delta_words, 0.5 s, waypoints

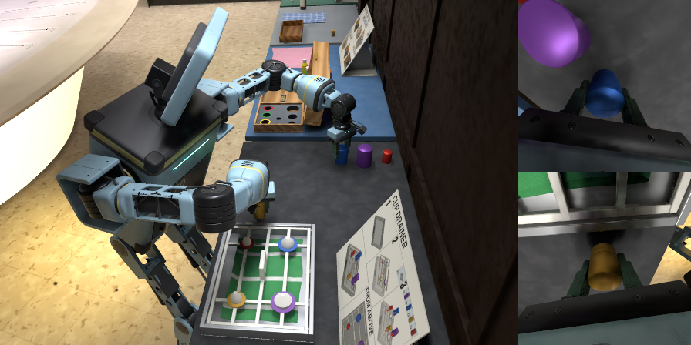R -69 945 1052, -2 97 26, -100 0 -5, 41. L 252 946 1355, 1 100 -1, -81 0 -58, 49. Base. Camera 999, -4 60 80, 100 7 0

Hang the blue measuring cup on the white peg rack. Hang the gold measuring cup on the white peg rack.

R left 24 up 62 near 111 tipaway 0 close 10 L left 58 up 33 near 117 tipaway 0 close 10 B500500500
